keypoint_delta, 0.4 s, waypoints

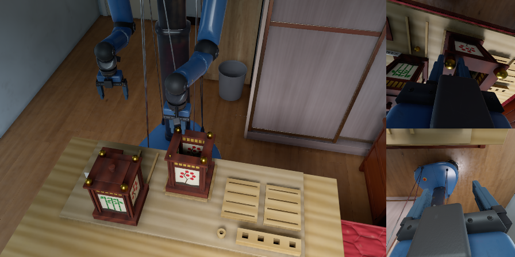R -341 956 1108, 0 100 0, -100 0 3, 94. L -58 941 893, 0 100 0, 99 0 -16, 31. Base. Camera 1940, 0 72 69, 100 0 0

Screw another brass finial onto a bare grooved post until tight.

R500500500 L500499501492499537508499462 B500500500
